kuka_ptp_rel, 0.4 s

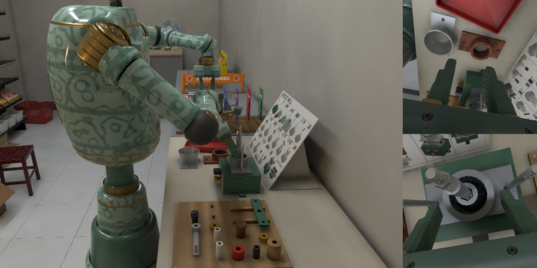R joints 54 15 -88 105 58 -111 -56, 411 -5 953, 50 0 -87, 0 -100 0, 75. L joints 58 83 -64 125 121 -89 -24, 332 324 1081, 0 -27 -96, 100 2 0, 36. Torso joints 454. Base. Camera 242 -1132 1431, 4 94 -34, 100 -4 0

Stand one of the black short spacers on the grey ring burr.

R: PTP_REL {A1 -6.56, A2 6.90, A3 1.58, A4 13.61, A5 8.33, A6 -21.96, A7 26.33}
L: PTP_REL {A1 0.03, A2 -0.06, A3 0.01, A4 0.00, A5 0.01, A6 -0.07, A7 0.09}
